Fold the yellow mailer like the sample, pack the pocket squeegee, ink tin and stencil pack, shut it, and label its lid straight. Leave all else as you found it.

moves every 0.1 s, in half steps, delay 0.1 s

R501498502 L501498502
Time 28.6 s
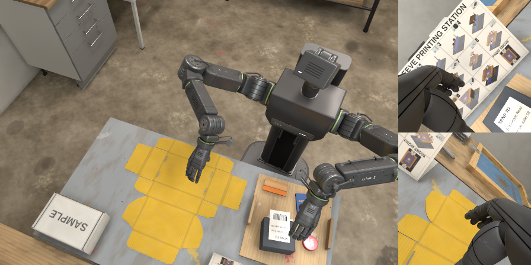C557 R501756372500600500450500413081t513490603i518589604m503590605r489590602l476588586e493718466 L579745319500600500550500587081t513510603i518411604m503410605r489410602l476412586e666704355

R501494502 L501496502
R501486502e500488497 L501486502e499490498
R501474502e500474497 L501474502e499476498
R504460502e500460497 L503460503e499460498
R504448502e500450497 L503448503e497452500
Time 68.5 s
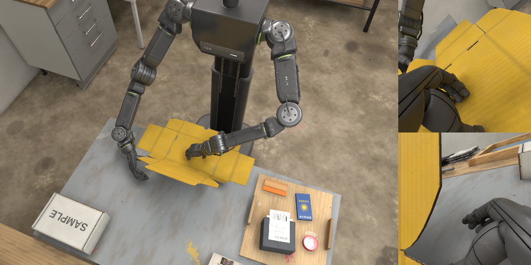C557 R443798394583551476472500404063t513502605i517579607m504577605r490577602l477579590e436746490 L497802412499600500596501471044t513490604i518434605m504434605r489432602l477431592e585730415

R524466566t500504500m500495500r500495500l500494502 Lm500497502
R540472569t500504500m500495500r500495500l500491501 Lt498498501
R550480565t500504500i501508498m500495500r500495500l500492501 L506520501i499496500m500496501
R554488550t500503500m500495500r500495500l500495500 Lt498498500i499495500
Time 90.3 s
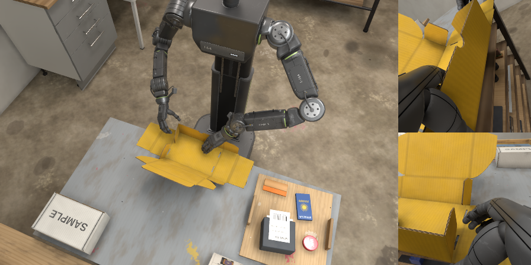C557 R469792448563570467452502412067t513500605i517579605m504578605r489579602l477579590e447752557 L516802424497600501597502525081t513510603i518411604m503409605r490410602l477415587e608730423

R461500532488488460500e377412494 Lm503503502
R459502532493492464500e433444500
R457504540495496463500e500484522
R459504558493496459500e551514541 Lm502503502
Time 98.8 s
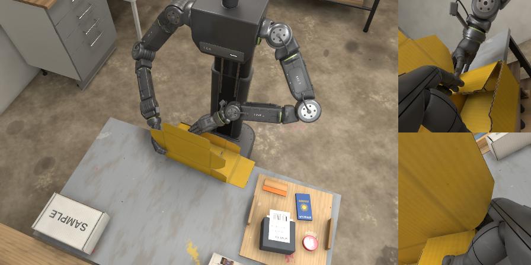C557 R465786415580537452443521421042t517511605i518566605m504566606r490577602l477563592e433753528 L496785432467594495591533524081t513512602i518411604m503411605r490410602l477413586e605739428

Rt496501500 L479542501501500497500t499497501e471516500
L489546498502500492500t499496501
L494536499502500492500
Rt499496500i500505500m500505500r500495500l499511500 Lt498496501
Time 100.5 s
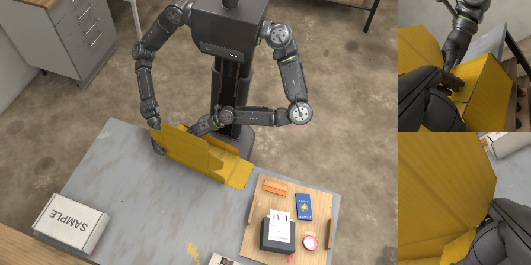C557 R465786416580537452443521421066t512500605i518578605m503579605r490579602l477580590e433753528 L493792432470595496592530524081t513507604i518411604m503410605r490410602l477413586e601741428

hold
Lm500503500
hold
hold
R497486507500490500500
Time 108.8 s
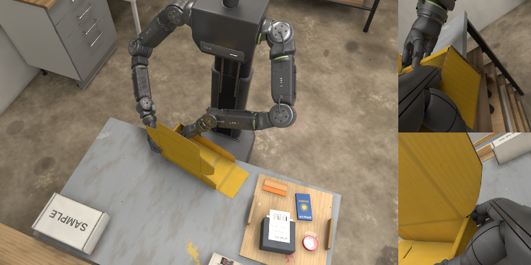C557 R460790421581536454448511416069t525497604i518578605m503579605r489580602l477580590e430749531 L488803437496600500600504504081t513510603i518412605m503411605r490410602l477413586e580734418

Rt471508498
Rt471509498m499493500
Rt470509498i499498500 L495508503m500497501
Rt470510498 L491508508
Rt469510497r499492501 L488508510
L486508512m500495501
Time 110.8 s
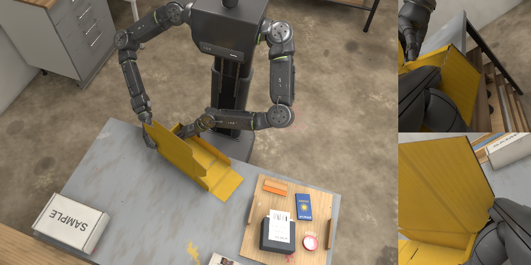C557 R452783423580538453445514418054t495510602i517578605m503573605r489571602l477580590e413730527 L487803437497600500600503503081t513510603i520407603m505403603r490410602l477413586e579734418

R402486569502500503500t509494502r500507500 L504506502i497504502m498512503
R430490553502498503500t515491502m500504500r500507500 Lm498513503
R464494529t516491502 Lm498514503
Rt510495500 Lm498514503
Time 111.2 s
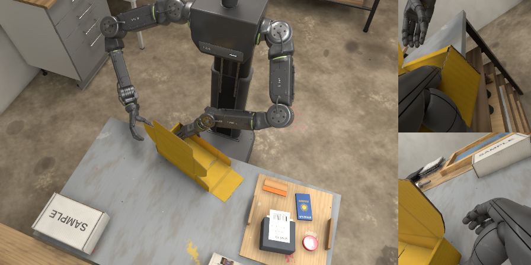C557 R439781433579540454445514418063t507503604i517578605m503578605r489578602l477580590e407715528 L486803437497600500600503503081t513510603i518410604m504406604r490410602l477413586e579734418

Rt505497500 Lm499514502
R503500501 Lm499514502
hold
Lm499512502
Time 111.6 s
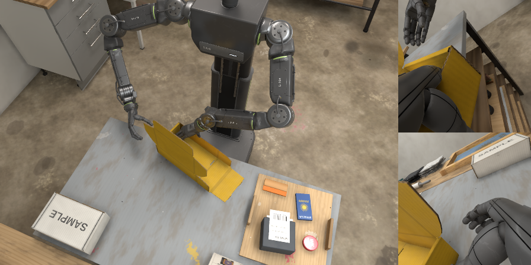C557 R439781433579540454445514417066t512500604i517578605m503579605r489579602l477580590e407715528 L486803437497600500600504503081t513510603i518410604m503411605r490410602l477413586e579734418

Lm499510502
hold
Lm499506502
hold
R504498502501498502500t501504500i500496500m500496500r500497500l500497501 L508506497t499497501i500507502m500507501r500504500l500503502
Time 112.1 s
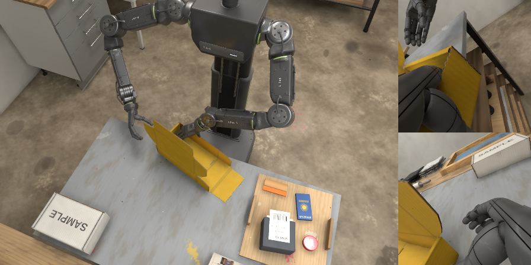C557 R439781433579540454445514417066t512500604i517578605m503579605r489579602l477580590e407715528 L487803437496600500600504503081t513510603i518410604m503415605r490410602l477413586e579734418

R510490515502490513500t501510500i500491500m500491500r500492500l500492502 L516488492t499496501i500508501m500505500r500505500l500504502
R516480528504480524500t501507500i500497500m500498500r500494500l500494502 L523462487t500496501i500507501m500505500r500505500l500504502
R522474538504474531500t501523498i500489500m500494500r500494500l500494501 L524422489t500495501m500502500r500505500l500502501
R526470543503470534500t500503500i500496500l500496500 L526392488502498499500t500492502i500502501m500501500
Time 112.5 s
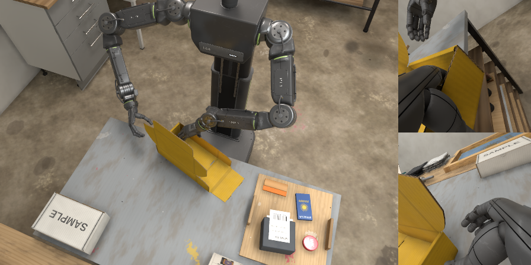C557 R440779436578549462452510413049t513511604i517571605m503573605r490572602l477573592e406710530 L489797435498600500600502504074t513506605i517419605m503420605r490416602l477419589e582730416

R527470545503470534500t499500500m500495500r500496500 L533386478507496500500t500479502i500509501m500505500
R527472545503468534500m500497500 L545396459514492503500t500498500i500501500m500501500e556420473
R528476539503468534500 L559428433525488505500t501487501i500507501m500504500
R528478532502468532500t500499500 L573456414533482507500t500510498i500495499m500497500
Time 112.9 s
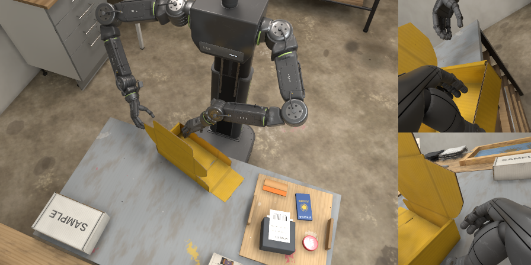C557 R444775444572565477467503406044t512511604i517568605m503568605r490568602l477570592e405701533 L496780430497600506600503508060t513495606i517423606m503422605r490419602l477419589e591718411

R530480524501468531500 L579476405536480508500
R527484516500468529500 L578482404534478509500
R523488509500472526500 L570486414532480508500t500504499
R518490502500474522500e495478474 L561488425529482507500
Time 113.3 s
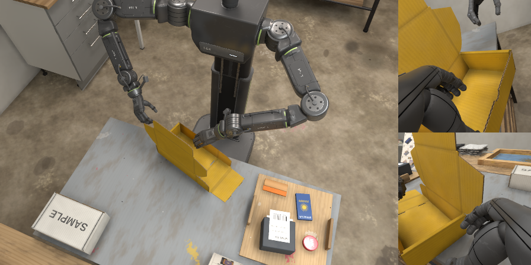C557 R448773448564576488482499402045t512511604i517568605m503568605r490568602l477570592e404695531 L507777416491597524598504518070t513502605i517420605m503420605r490419602l477419589e602711412

R519492500499476520500e499490479 L554490433526484507500
R522494493497472521500e497494473 L558490428529484507500
R523492485496466527500e498484456 L568488417532482508500
R526494478496464527500 L559490430527484509500
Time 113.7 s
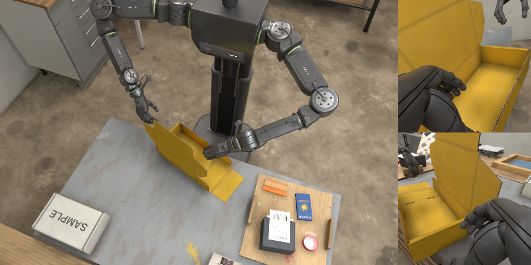C557 R451772447554584497500496400045t512511604i517568605m503568605r490568602l477570592e403691525 L518774402483590540595504530070t513502605i517419605m503420605r490419602l477419589e612711416

R523498480497472521500 L538494459
R514498488
L504498499
hold
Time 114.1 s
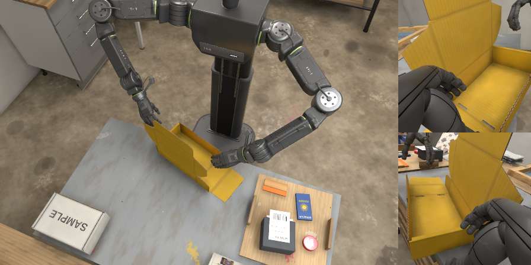C557 R454772444547588502513496401045t512511604i517568605m503568605r490568602l477570592e404688518 L523774396479586546594504535070t513502605i517419605m503420605r490419602l477419589e614712418

R501498504500498500500
hold
hold
hold
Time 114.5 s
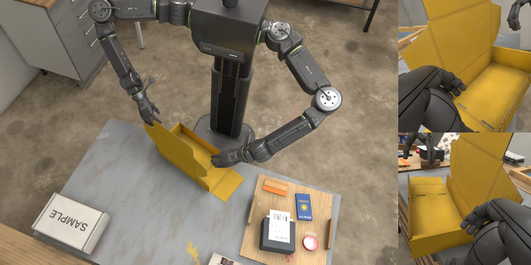C557 R454772444547588503514496401045t512511604i517568605m503568605r490568602l477570592e404688518 L523774396479587546594504535070t513502605i517419605m503420605r490419602l477419589e615712418

hold
hold
R502498503 L501500502
R503498505
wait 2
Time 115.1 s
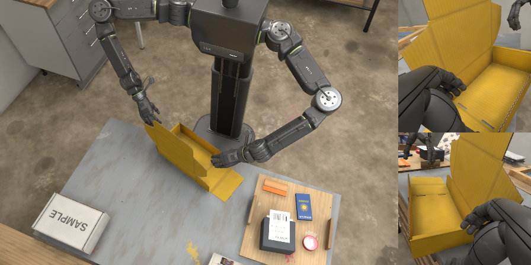C557 R454772445547588503514496401045t512511604i517568605m503568605r490568602l477570592e404688518 L523774396479587546594504535070t513502605i517419605m503420605r490419602l477419589e614712418

L502500503
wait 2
R503498501
R504496499497500499500
R508494497494498499500
R516492495490494499500
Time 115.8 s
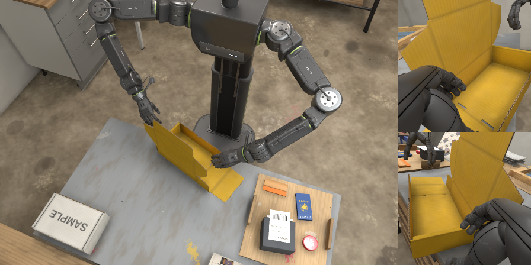C557 R454772444547588502514495401045t512511604i517568605m503568605r490568602l477570592e403689518 L523774396479587546594504535070t513502605i517419605m503420605r490419602l477419589e615712418

R522488490484492501500e501512494
R528486484478490503500e502512492
R533484481473488503500e501516490 Le496502498
R533482478471488507500
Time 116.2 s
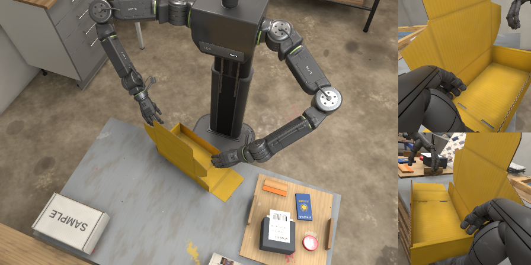C557 R458770442546589496519486403045t512511604i517568605m503568605r490568602l477570592e403691518 L523774396479587546594504535070t513502605i517419605m503420605r490419602l477419589e614712418

R531482475469490511500
R529484474468490514500e501532497 Le496500498
R525486476469492518500e502534499
R520490480471494521500e502538503
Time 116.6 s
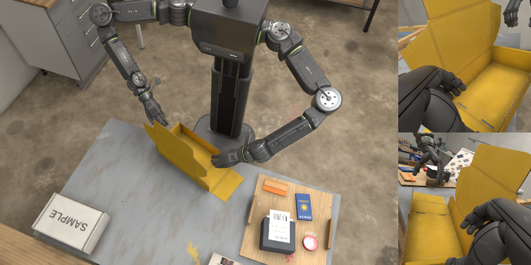C557 R463767437541589483526470408045t512511604i517568605m503568605r490568602l477570592e404695517 L523774396479587546594504535070t513502605i517419605m503420605r490419602l477419589e615712418

R515498483475494528500e502538503
R512504490480492532500e502536503
R512510500486488533500e504534502
R510514508491486534500e505534504
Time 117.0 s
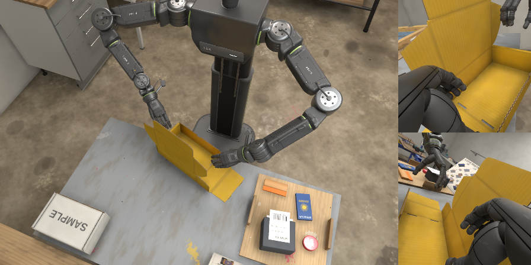C557 R465767433528592472535463414045t512511604i517568605m503568605r490568602l477570592e404701518 L523774396479587546594504535070t513502605i517419605m503420605r490419602l477419589e615712418

R511518517496482534500e504532507
R513520523500478533500e504530507
R516518528504474531500e504528507
R518516531505472526500e504524507
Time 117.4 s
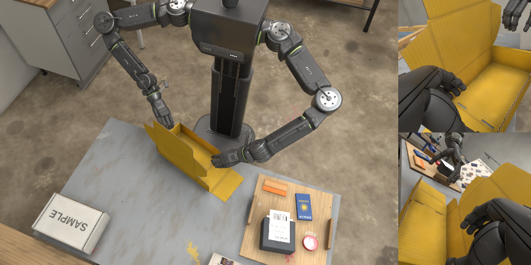C557 R466771436512595472551470419045t512511604i517568605m503568605r490568602l477570592e405706519 L523774396479587546594504535070t513502605i517419605m503420605r490419602l477419589e615712418

R520514535506470520500e504520507
R519510533505472516500e504518507
R517506530503474512500e503512505
R515504523504478509500e502512503
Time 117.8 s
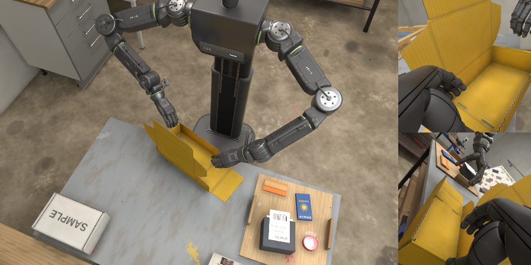C557 R468773441505597476565479427045t512511604i517568605m503568605r490568602l477570592e405709520 L523774396479587546594504535070t513502605i517419605m503420605r490419602l477419589e614712418

R511502517502484506500e501508502
R508502512
hold
hold
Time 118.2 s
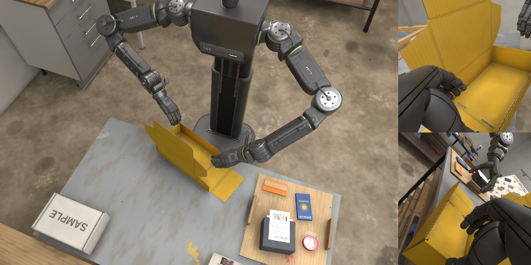C557 R470773444504597478573482434045t512511604i517568605m503568605r490568602l477570592e405710521 L523774396479587546594504535070t513502605i517419605m503420605r490419602l477419589e615712418

hold
hold
Re505514504
Re509528513
Re513542523
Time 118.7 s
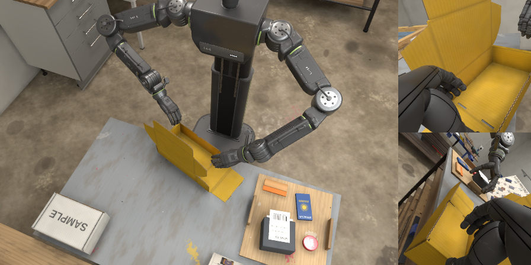C557 R470774444504598478573482434045t512511604i517568605m503568605r490568602l477570592e406712522 L523774396479587546594504535070t513502605i517419605m503420605r490419602l477419589e615712418

R501498502e515546523
Re519550526
Re522554526
R501500502e526558526
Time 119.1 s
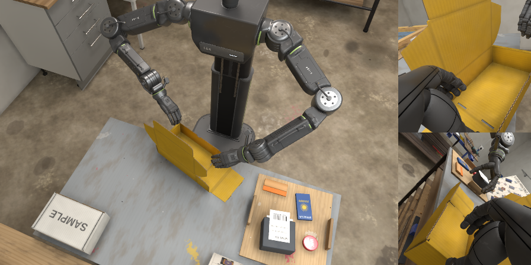C557 R471773444504598478573482434045t512511604i517568605m503568605r490568602l477570592e409720527 L523774396479587546594504535070t513502605i517419605m503420605r490419602l477419589e614712418

Re532562527
Re537568528
Re547574529
Re555580529
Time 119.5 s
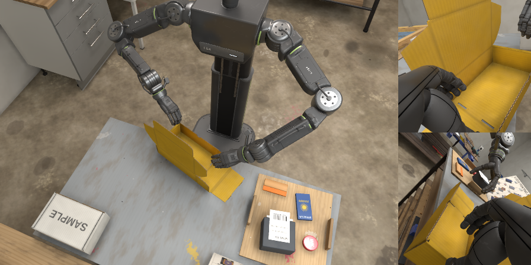C557 R471774444504598478573482434045t512511604i517568605m503568605r490568602l477570592e413728531 L523774396479587546594504535070t513502605i517419605m503420605r490419602l477419589e614712418

Re547564522
hold
hold
hold
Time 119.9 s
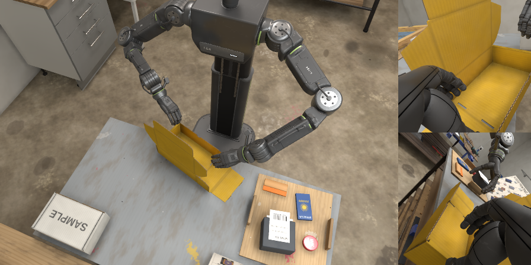C557 R471774444504598478573482434045t512511604i517568605m503568605r490568602l477570592e420739535 L523774396479587546594504535070t513502605i517419605m503420605r490419602l477419589e614712418

hold
R495528484500498500500t500502500i500497500m500498500r500498500l500498500 L518498517501490497500
R491556468t501509499i500495500 L536498534501478497500
R491570468t500502500i500498500 L550498544499470498500
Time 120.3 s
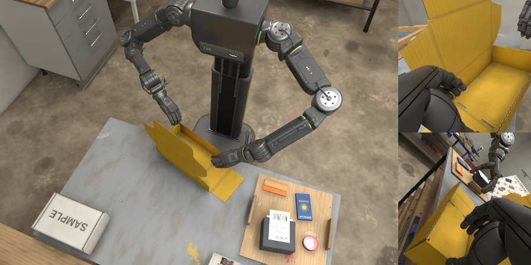C557 R470776442504598478574482435043t512512604i517567605m503567605r490567602l477569592e422741533 L524774398479587545593503538070t513502605i517419605m503420605r490419602l477419589e618710419

R496568479t501510499i500495500m500497500 L555498548500466500500
R498564494t500497500i501501500m500499500 L554496550500466500500
R500558500499500503500 L551496548500468500500
R499540503m500501500 L534496537501478502500
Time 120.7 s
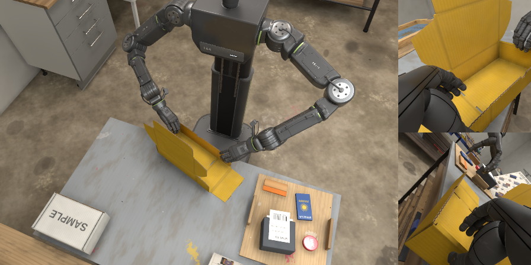C557 R469788439504598478574482435035t513517604i518564605m503565605r490566602l477568592e425745531 L533774405471587540583503555070t513502605i517419605m503420605r490419602l477419589e629705427

Ri500501500
Rt500499501
hold
hold
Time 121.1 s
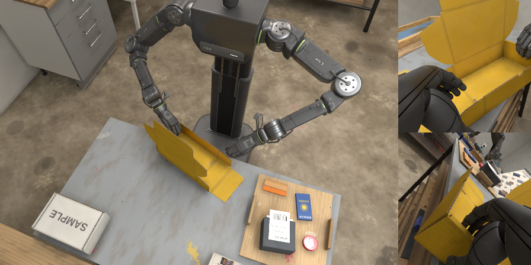C557 R469792439503598478574483435040t513513604i518565605m503565605r490566602l477568592e426746531 L536774408467587538579503561070t513502605i517419605m503420605r490419602l477419589e632704429

hold
Rt500506500i500495500m500495500r500495500l500495500
hold
Ri500495500m500495500r500495500l500495500
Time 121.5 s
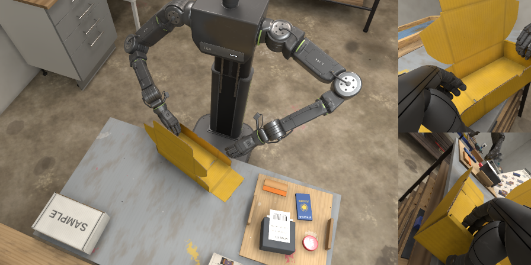C557 R469792439503598478574483435035t513515605i518563605m503563605r490564603l477565592e426746532 L536774408467587538579503561070t513502605i517419605m503420605r490419602l477419589e632704429

Rt500505500i500495500m500495500r500494500l500495500
Rt500505500i500495500m500495500r500494500l500495500
Rt500505500i500495500m500495500r500494500l500495500
Rt500505500i500495500m500495500r500494500l500495500
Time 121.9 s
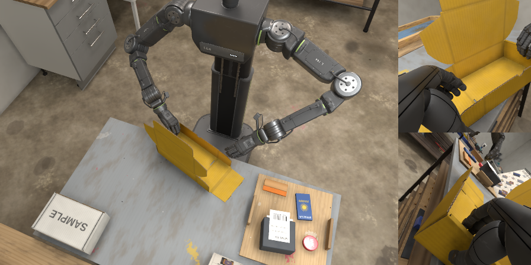C557 R469792439503598478574483435023t513521605i518557605m503557605r490557603l477559592e426746532 L536774408467587538579503561070t513502605i517419605m503420605r490419602l477419589e632704429

Rt500505500i500495500m500495500r500494500l500495500
Rt500505500i500495500m500495500r500494500l500495500
Rt500506500i500495500m500495500r500494500l500495500
Rt499506500i500495500m500495500r500494499l500495500
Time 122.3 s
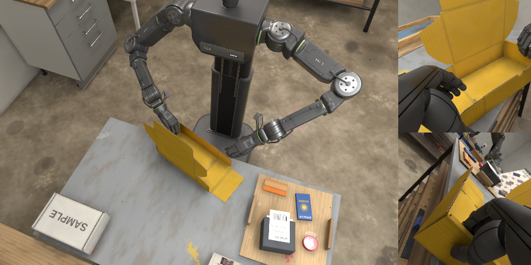C557 R469792439503598478574483435010t513528605i518550605m503550605r489549603l477552592e426746532 L536774408467587538579503561070t513502605i517419605m503420605r490419602l477419589e632704429

Rt500501499i500494500m500495500r500499499l500495500
Ri500494500m500499500l500499500
Rt500506498i500498499m500499499r500498499l500499500
Rt501516496i499496498m500498499r500499499
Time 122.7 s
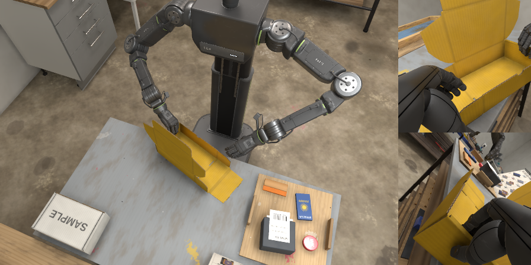C557 R469792439503598478574483435008t513527605i518546606m503548605r489548602l477549592e426746531 L536774408467587538579503561070t513502605i517419605m503420605r490419602l477419589e632704429

Rt502523492i499492496m500495498r500498499l500499500
Rt502527489i499488494m501494497r501497499l501498499
Rt502524490m501493496l501497499
Ri499486494
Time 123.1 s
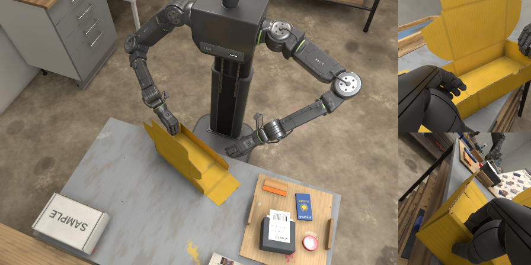C557 R469792439503598478574483435004t513531605i518548606m504548605r490548602l477549591e426746531 L536774408467587538579503561070t513502605i517419605m503420605r490419602l477419589e632704429

Rm500493497l500499500
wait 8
Rt500522491r500497499l501498500
hold
R499500498499494498500
R499500491499482498500
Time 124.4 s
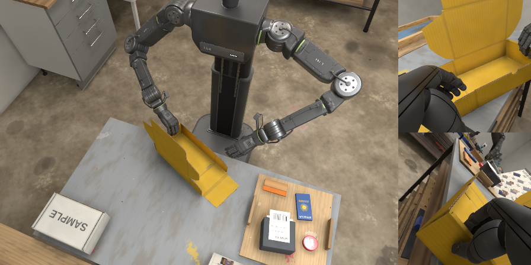C557 R469792439503598478574483435004t514531605i518548606m503547605r490547602l477548592e425746531 L536774408467587538579503561070t513502605i517419605m503420605r490419602l477419589e632704429

R497498485500472500500
R500498481500466500500
R501498480500464500500
R501498480500464500500
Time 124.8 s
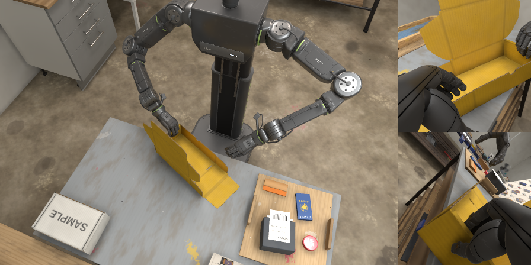C557 R469792436507598479584483448004t514531605i518548606m503547605r490546601l477546592e424745525 L536774408467587538579503561070t513502605i517419605m503420605r490419602l477419589e632704429

R501498483499470498500
R502498489
Rt497521491i499484493l500499500
R501498502500498500500
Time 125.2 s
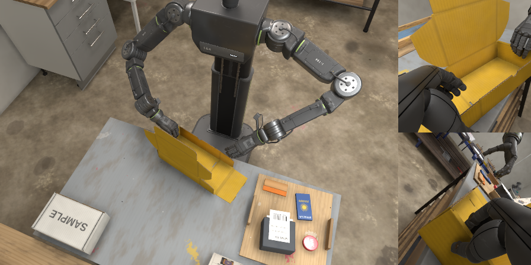C557 R469792433510598480591483461004t515531605i518549606m503547605r490546601l477546592e424745519 L536774408467587538579503561070t513502605i517419605m503420605r490419602l477419589e632704429

hold
hold
hold
hold
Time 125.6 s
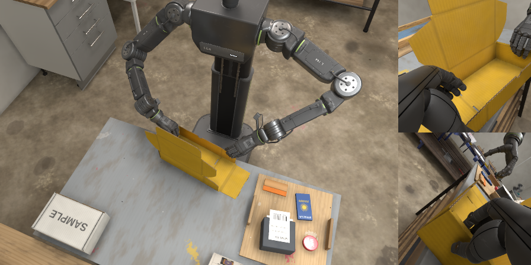C557 R469792433510598481591483462004t514531605i520548606m503547605r490546602l477546592e424745519 L536774408467587538579503561070t513502605i517419605m503420605r490419602l477419589e632704429

hold
R498500501
hold
Rt496522491r500497499l501499499
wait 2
R499500503500486500500
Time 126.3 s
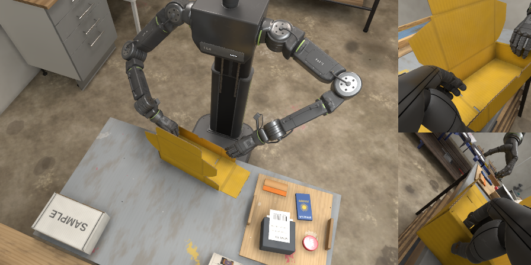C557 R469792433510598481591483462004t514530605i520548606m503547605r489546602l478546591e424745519 L536774408467587538579503561070t513502605i517419605m503420605r490419602l477419589e632704429

R499500503500474500500
R499500503500464500500
R501500502500462500500r501497499l501501500
R501498502500472500500
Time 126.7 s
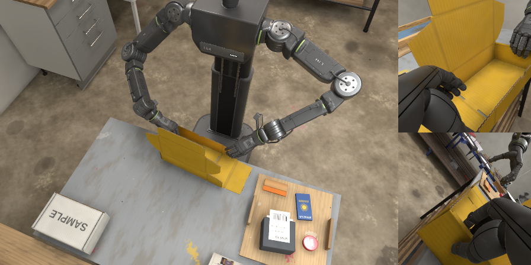C557 R469792433512598482595483472004t514530605i520548606m503546605r489545602l478546591e424745516 L536774408467587538579503561070t513502605i517419605m503420605r490419602l477419589e632704429

hold
R501500502l499501500
hold
hold
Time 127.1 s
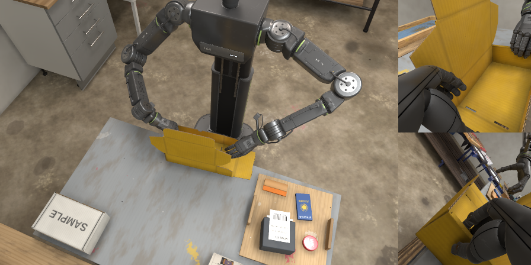C557 R469792433514598484597483484004t513530605i520547605m503546605r490546602l478548591e425745513 L536774408467587538579503561070t513502605i517419605m503420605r490419602l477419589e632704429

hold
R499500503499508498500
R499500503499516498500
R501500504500522500500
R501500504500522500500r501495497
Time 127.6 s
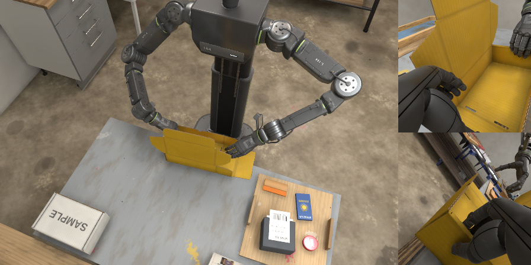C557 R469792433514598483597483481004t513530605i520547605m503547605r490546602l477548591e425745514 L536774408467587538579503561070t513502605i517419605m503420605r490419602l477419589e632704429

R501500504500516500500
hold
Rr500496498
hold
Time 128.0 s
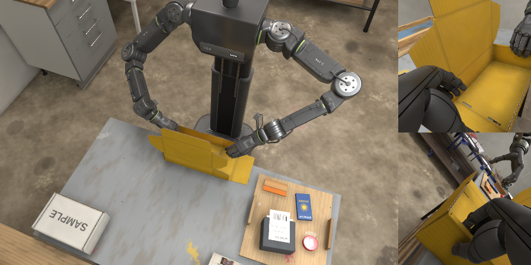C557 R469792433512598482594483471004t513530605i520546605m503547605r490547602l477548591e424745517 L536774408467587538579503561070t513502605i517419605m503420605r490419602l477419589e632704429

hold
Rt499512496i498493497m500497499r500498499
Rt501500500i500499500m500499500r501500500l501500500
Rt500499500i500501500m500501500r500501500l500501500
Rt500499500i501502500m500502500r500502500l500502500
Rt499498500i500502500m500503500r500502500l499503500
Rt500498500i500502500m500503500r500503500l500503500
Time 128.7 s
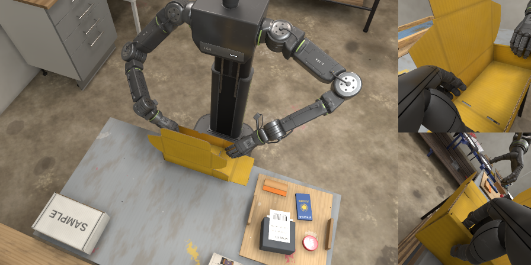C557 R469792433512598482594483471010t513527605i520549606m503549606r490549602l477550591e424745517 L536774408467587538579503561070t513502605i517419605m503420605r490419602l477419589e632704429

Rt500493499i499508500m500508500r500508500l500508500
R501498502t500489499i499513500m500512500r500510500l500513500
Rt500485499i499516500m500516500r500513501l500514500
Rt500489500i499511500r500512500l500510500
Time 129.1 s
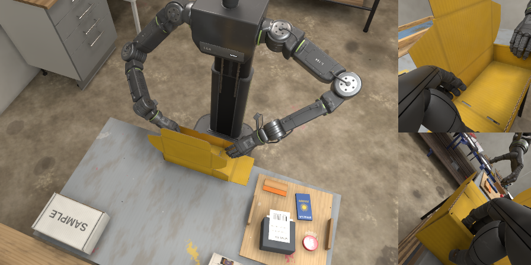C557 R469792433512598482594483471032t513517605i519561606m503561606r490559602l477563592e424745517 L536774408467587538579503561070t513502605i517419605m503420605r490419602l477419589e632704429

Rt500494500i499506500l500506500
Rl500504500
Ri499501500
hold
hold
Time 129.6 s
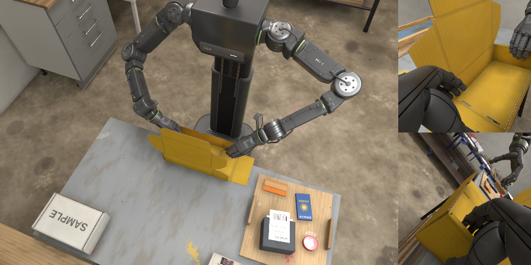C557 R469792433512598482594483471044t513511605i518567606m503568606r490568602l477570592e424745517 L536774408467587538579503561070t513502605i517419605m503420605r490419602l477419589e632704429

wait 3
R499490503
R499472503
R500450500502502499500
R501430497506506498500
R502426492513514498500
